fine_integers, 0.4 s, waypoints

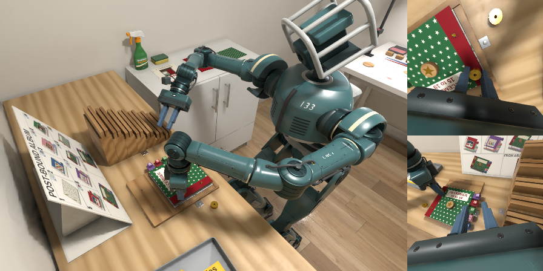R 515 -200 146, 67 46 -58, 57 -82 0, 28. L 567 24 51, -1 0 -100, 55 84 -1, 24. Base. Camera 775 483 749, -39 -63 -67, -86 51 2
51543,-20045,14596,-24589,-7631,-12659,2790,56710,2418,5100,-8994,-30017,84,2392,0,0,0

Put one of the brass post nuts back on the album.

51527,-20040,14601,-24589,-7633,-12661,2790,56717,2399,5199,-9001,-30016,87,3892,5,5,2
